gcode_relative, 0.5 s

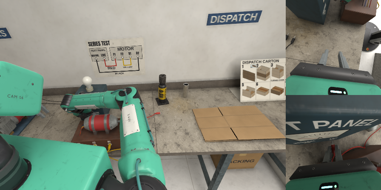R 600 192 77, 44 -24 -86, 12 -94 32, 11. L 516 458 145, 8 -41 -91, -98 -20 0, 34. Base. Camera -31 -287 720, 80 18 -57, 18 -98 -6

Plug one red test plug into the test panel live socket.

T1 G91 G1 X3.0 Y-5.4 Z-14.6 A-0.1 B0.1 C-0.3 S0.0
